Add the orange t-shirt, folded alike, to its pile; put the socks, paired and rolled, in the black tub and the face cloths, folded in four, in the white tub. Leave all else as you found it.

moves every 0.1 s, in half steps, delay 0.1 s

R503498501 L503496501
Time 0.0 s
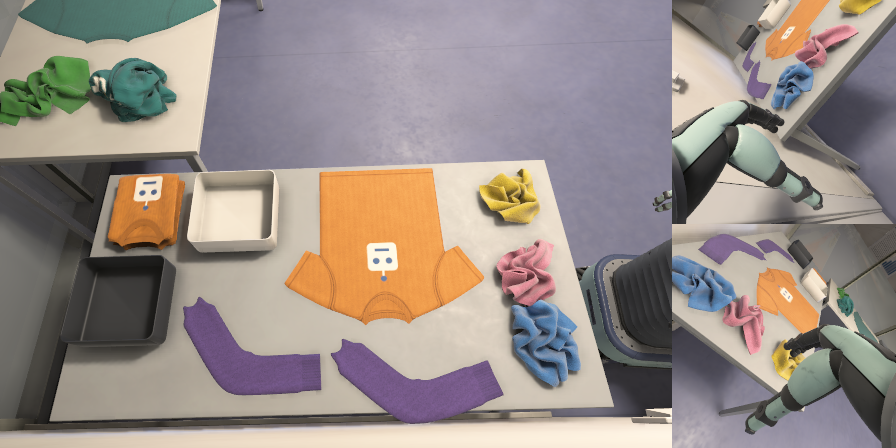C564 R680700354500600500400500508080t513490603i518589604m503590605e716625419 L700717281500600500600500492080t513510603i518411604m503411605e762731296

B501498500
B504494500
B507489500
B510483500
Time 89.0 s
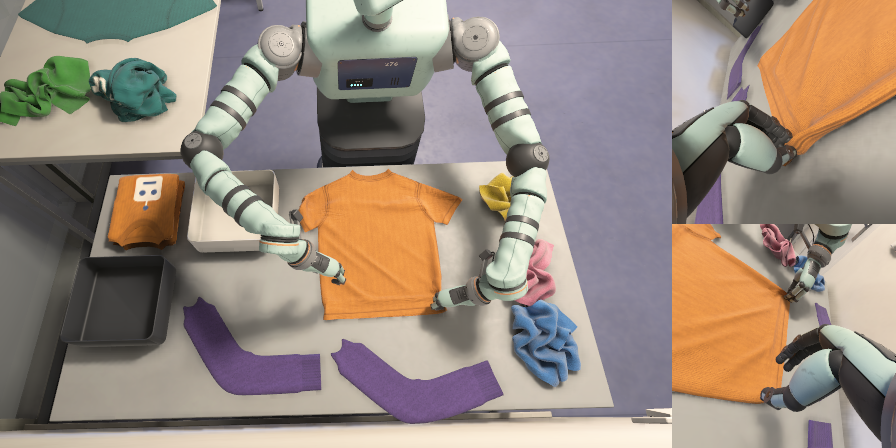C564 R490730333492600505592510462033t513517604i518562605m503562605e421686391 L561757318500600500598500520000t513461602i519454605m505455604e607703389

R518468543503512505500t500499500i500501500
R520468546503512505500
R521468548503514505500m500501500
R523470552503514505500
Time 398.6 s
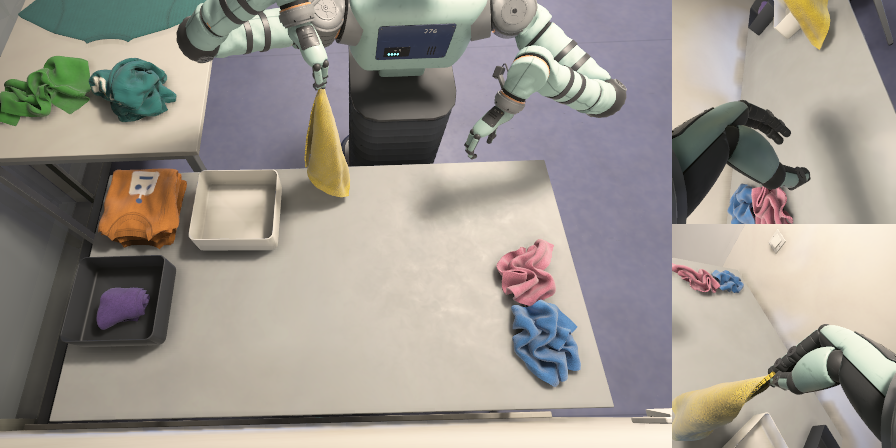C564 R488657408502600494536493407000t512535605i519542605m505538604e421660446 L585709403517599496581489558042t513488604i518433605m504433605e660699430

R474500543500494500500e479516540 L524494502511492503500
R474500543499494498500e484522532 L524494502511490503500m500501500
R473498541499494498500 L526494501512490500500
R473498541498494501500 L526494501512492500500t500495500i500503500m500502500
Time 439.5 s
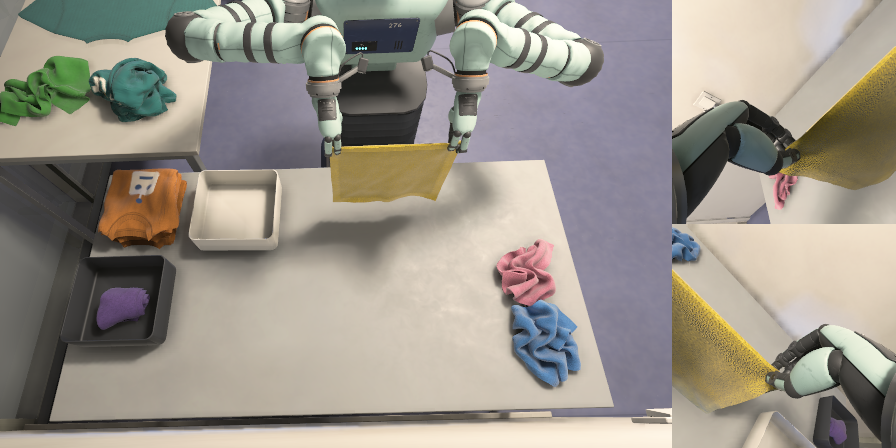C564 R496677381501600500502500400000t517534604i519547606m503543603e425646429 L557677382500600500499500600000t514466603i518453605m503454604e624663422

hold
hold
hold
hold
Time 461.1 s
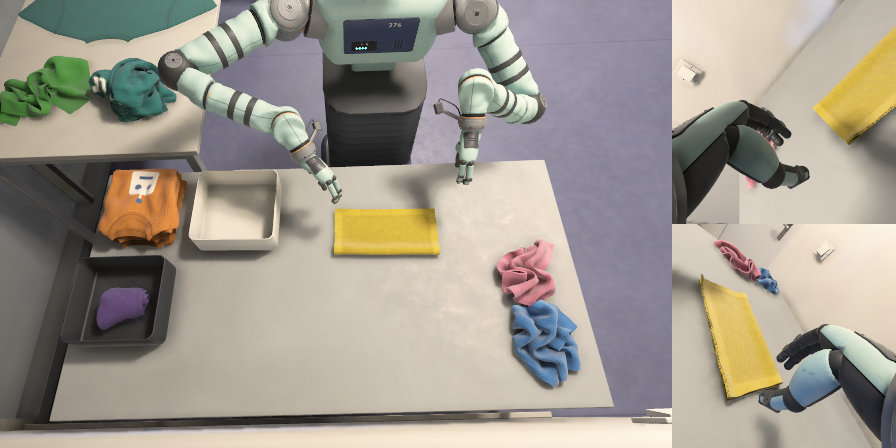C564 R492734386517597481565474428039t512514604i518565605m503565605e404679442 L575724395500599489502511599039t513486604i518435605m503435605e630727449

R501500497502468499500 L532474507509502499500
R502500499502468499500 L533476506509502499500
R500500500500468500500e517452481 L535476505507502500500
R499500498498468501500 L535476505507502500500e523480508
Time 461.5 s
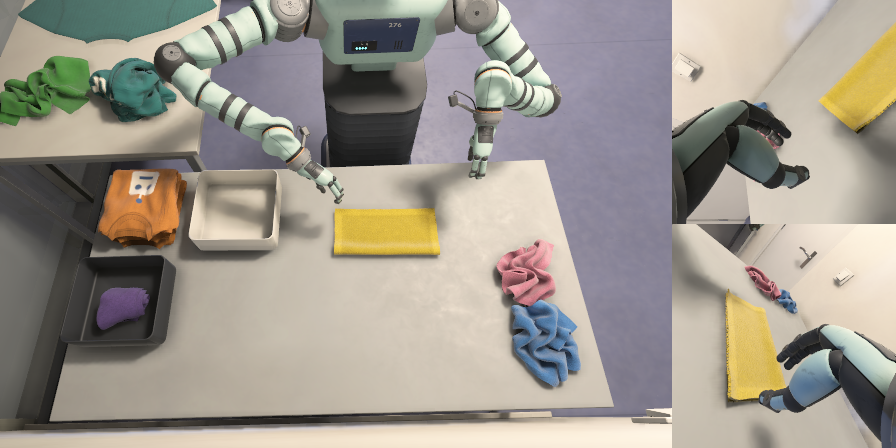C564 R492734386522597486580474445039t512514604i518565605m503565605e405671440 L583719396500600495503505600039t513486604i518435605m503435605e637720449

R500500496498468501500 L538478506509502499500e519480510
R500500496498468501500 L539478508508502498500e520478514
R501506502500468500500 L538480506506502499500e520482514
R501504502500468500500 L540478505507502500500e520482514
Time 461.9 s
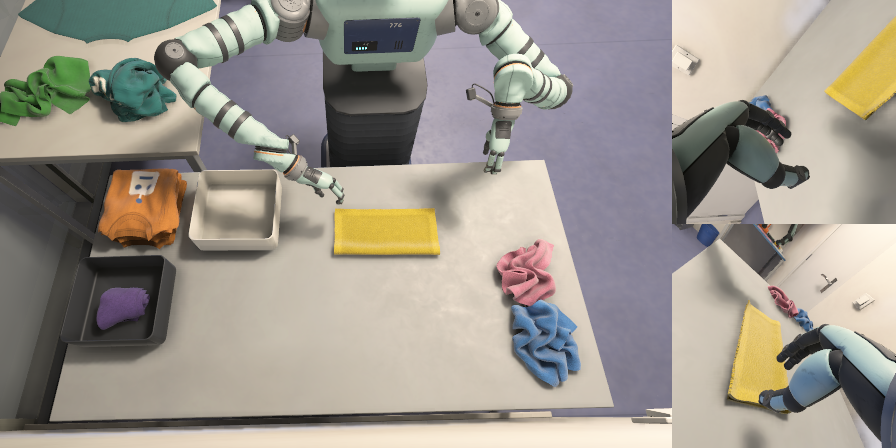C564 R492735385524597491590475466039t512514604i518565605m503565605e407672438 L591715397500600501505499600039t513486604i518435605m503435605e642715452

R500506500500468500500 L542480506509502499500e518484515
R502506499500468500500 L544482505508502498500
R502508499502468499500 L546482504506502499500
R500508500499470498500 L544486505507502500500
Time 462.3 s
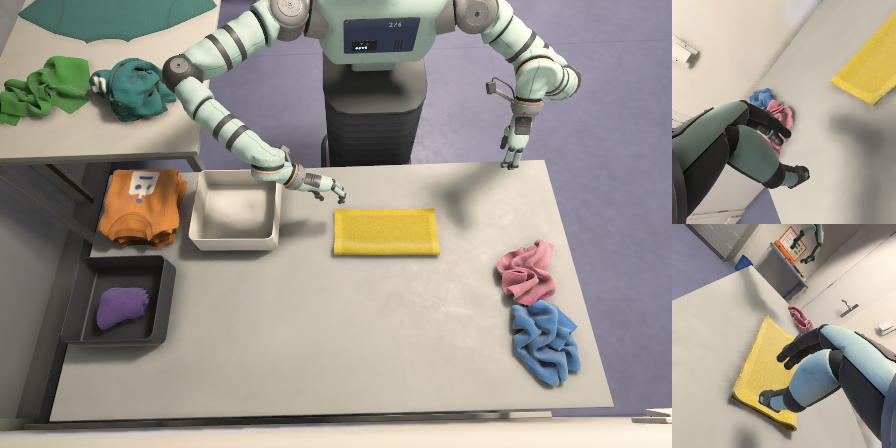C564 R492737384525597498596474489039t512514604i518565605m503565605e409681435 L601711398500600507507493600039t513486604i518435605m503435605e647711457

R500502500499482498500 L527490503
hold
R499498503
hold
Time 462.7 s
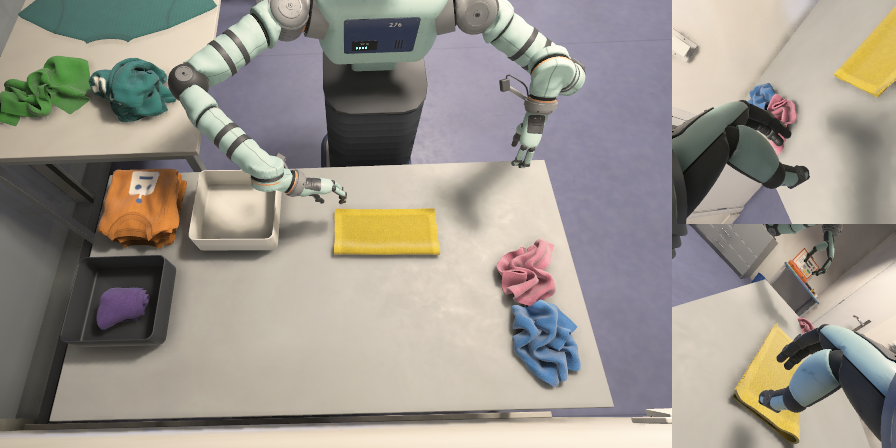C564 R492738384526596499596474497039t512514604i518565605m503565605e410683434 L604710398500600509507491599039t513486604i518435605m503435605e648710458

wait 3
L499498503
hold
hold
B501500500
B509500500
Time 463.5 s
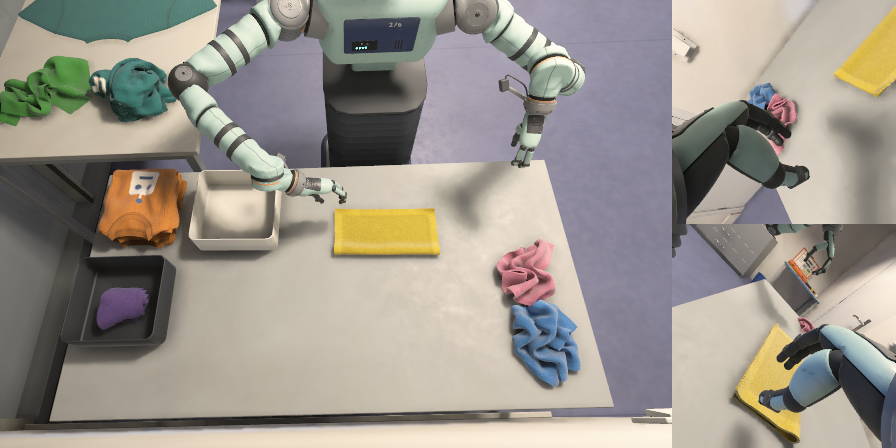C564 R492738384526596499596474496039t512514604i518565605m503565605e410683434 L604711398500600509507491599039t513486604i518435605m503435605e648710458

B523500500
L499502494 B534500500
B536500500
B529500500
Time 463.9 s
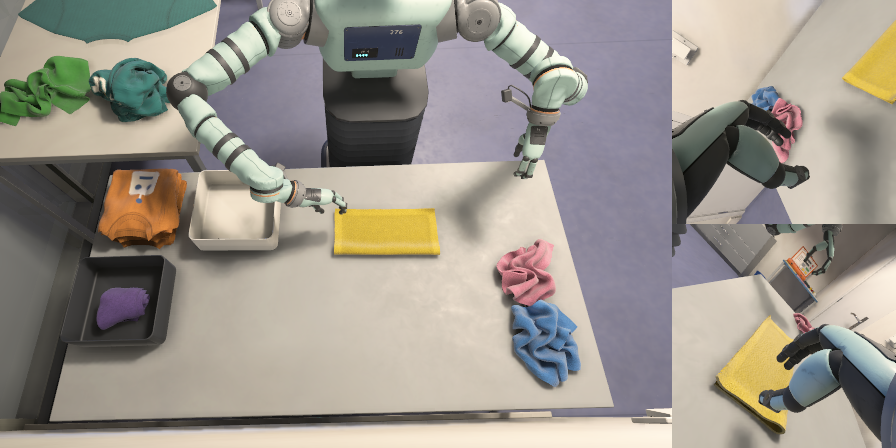C564 R492739371526596500596474496039t512514604i518565605m503565605e411683421 L604711385500600509507491599039t513486604i518435605m503435605e648711445

B515500500
hold
L500488521
hold
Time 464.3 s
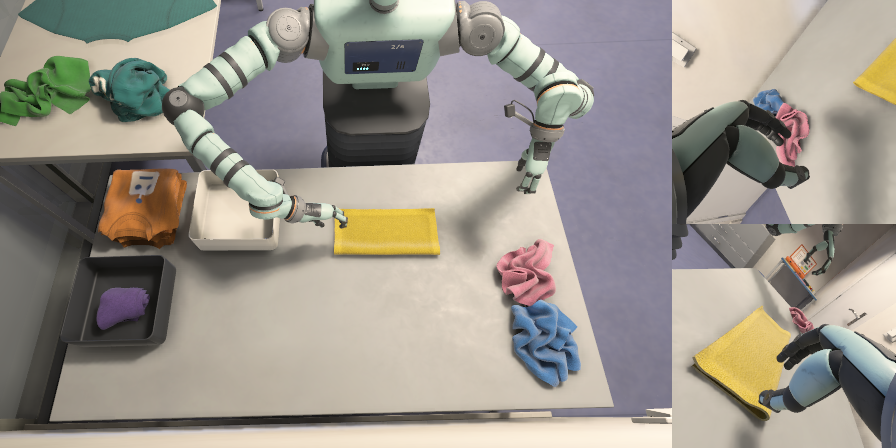C564 R492737369526596499596474497039t512514604i518565605m503565605e410682418 L604710383500600508507492599039t513486604i518435605m503435605e649710442

hold
hold
hold
hold
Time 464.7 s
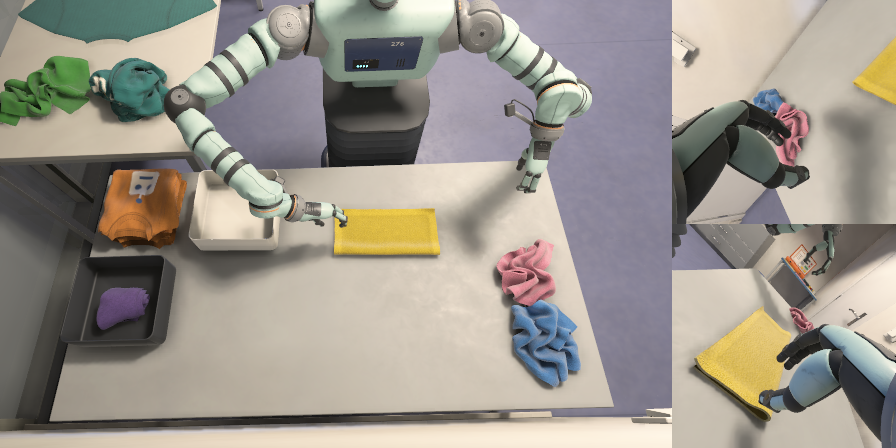C564 R492739367526596500596474496039t512514604i518565605m503565605e410683418 L604711381500600509507491599039t513486604i518435605m503435605e648710442

hold
hold
R504516502500498504500t500499500i500501500m500501500
R510534501500498507500t500498500i500502500
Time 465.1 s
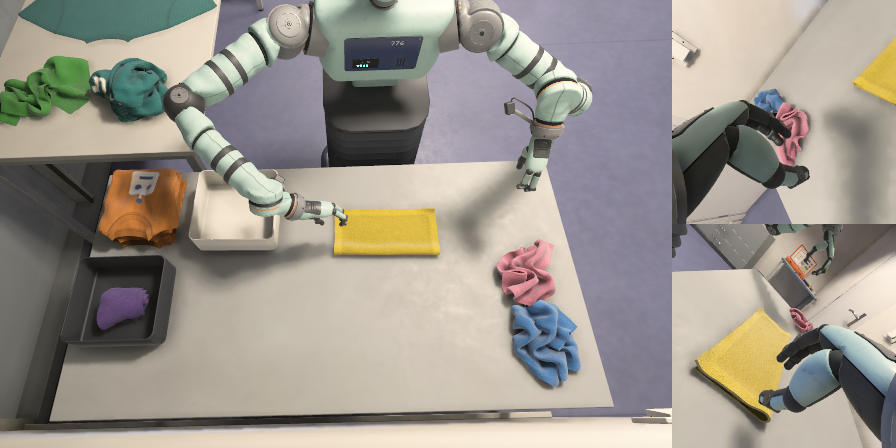C564 R492739368526597499597474497039t512514604i518565605m503565605e410683418 L604711382500600509507491599039t513486604i518435605m503435605e648710442

R511538503501498509500
R510538506499496510500m500501500
R511538507499496510500m500501500
R510536506501498509500
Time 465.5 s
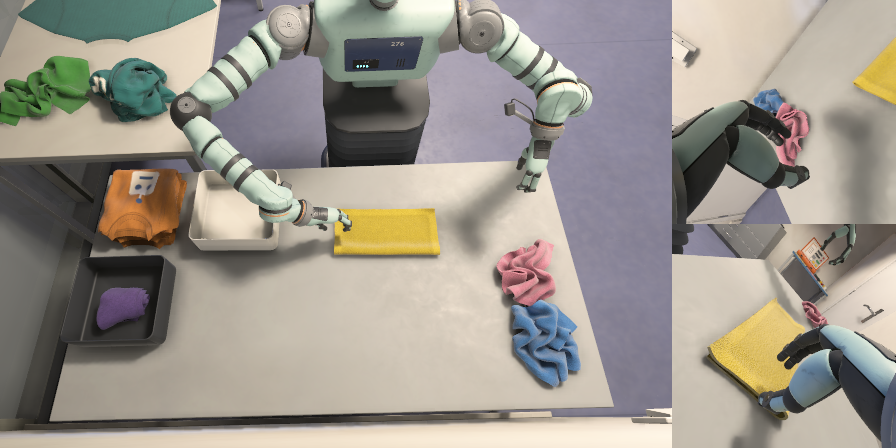C564 R495749369518598500598482499042t512512604i518567605m503567606e414687414 L604711382500600509507491599039t513486604i518435605m503435605e648710442

R506528503500500507500
R503518501499500505500
R499514503500500504500
R499512503500500504500
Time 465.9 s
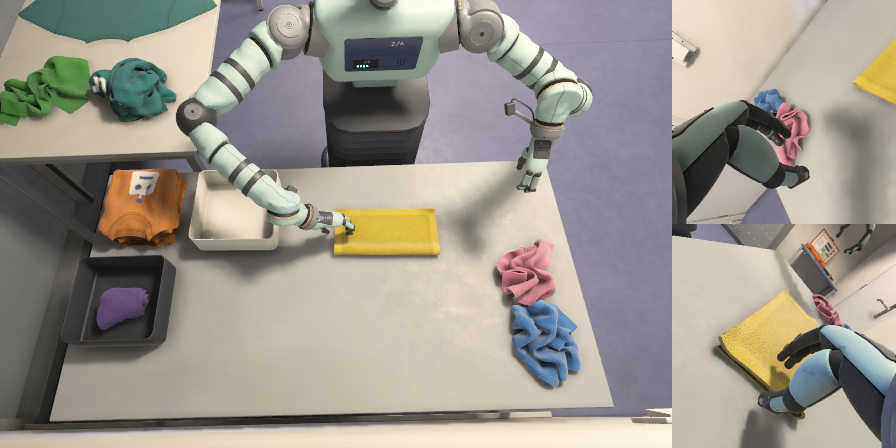C564 R495754369514599500599486500042t512512604i518567605m503567606e416688413 L604711382500600509507491599039t513486604i518435605m503435605e648710442

R501512502
R501512502499500503500t500502500i500498500m500498500e509500492
Rt501505500i500497500
R501500502t500502500i500498500m500497500
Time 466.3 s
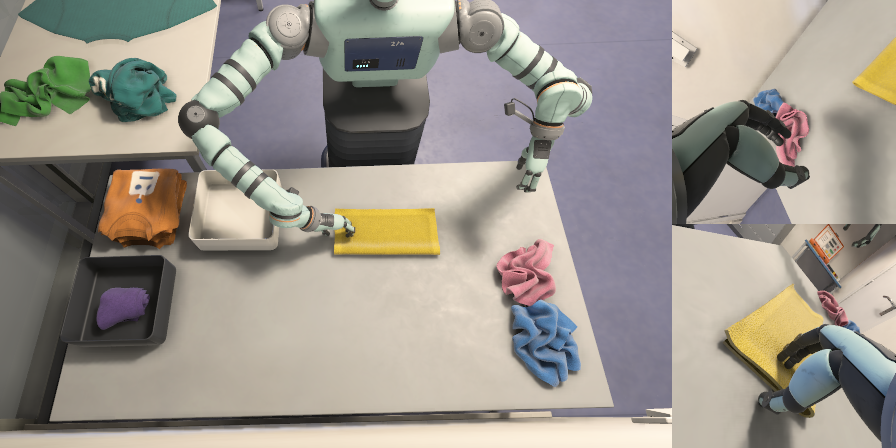C564 R496757369512599500599488500040t512513605i518566605m503566605e418688412 L604711382500600509507491599039t513486604i518435605m503435605e648710442

Rt500502500m500499500
R501500502499500498500t500507499i500495499m500497499
R503500501t501512498i500492499m500495499
R501500502501500497500t501512498i500492499
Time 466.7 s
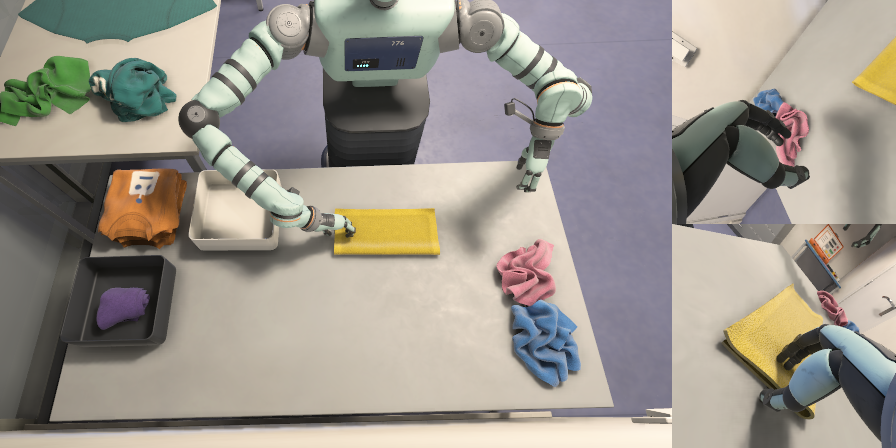C564 R496757369512599500599488500031t513519604i518562605m503563605e418689411 L604711382500600509507491599039t513486604i518435605m503435605e648710442

R501498502501500497500t501512497i500491499m500494499
R502498503t501511497i500491498m500494499
R502498503499500498500i500492498m500494499
R501498502t500507499i500493499
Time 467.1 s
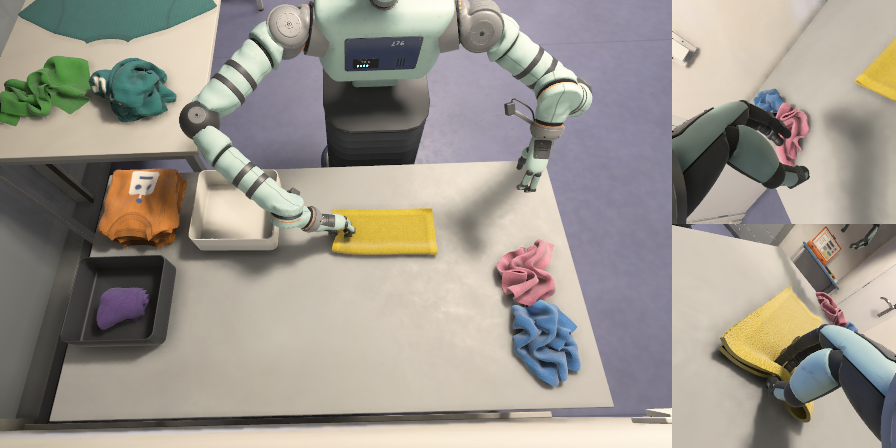C564 R497757369514599500599486500011t514531601i518553603m503556604e418690412 L604711382500600509507491599039t513486604i518435605m503435605e648710442

R503498501501500497500m500496500
Rt500504500i499496500
R501500502499500498500t500504499i499495499m500496500
R501500502499500498500t500505499i500495499m500496500
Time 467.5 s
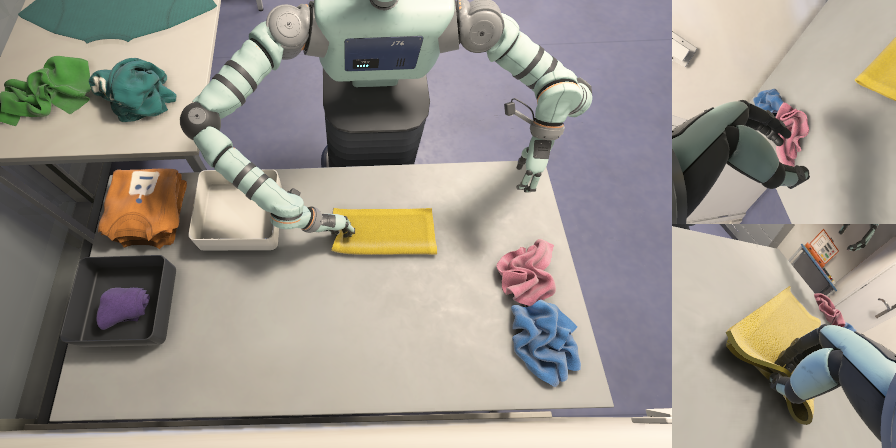C564 R497758369516599500599484500004t514535601i517550604m503553604e418691412 L604711382500600509507491599039t513486604i518435605m503435605e648710442

Ri500494498m500496499
R499498503501500497500t501506498m500496499
Ri500494498m500496499
hold
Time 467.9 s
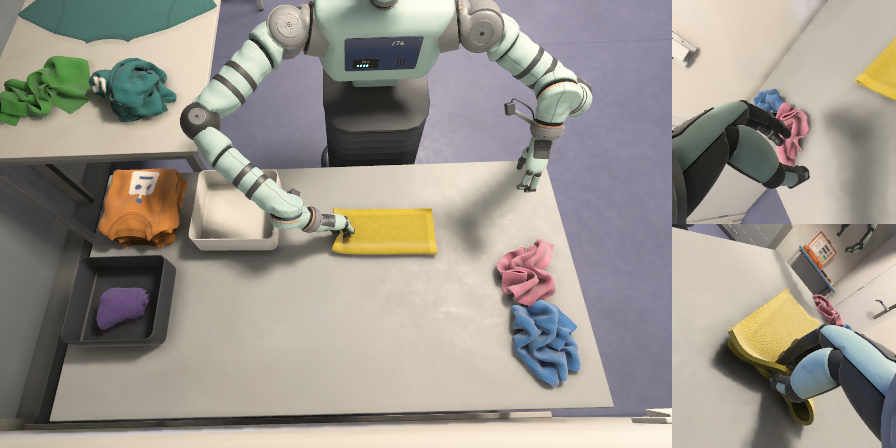C564 R497757369517599500599483500003t514535601i518549604m503551604e417691412 L604711382500600509507491599039t513486604i518435605m503435605e648710442

Rt501507498
Ri499493498m500496499
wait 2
Rt501508497i500492498m501495499
hold
R501498502
R501492502t501509497m500495498
R501486502i499492497
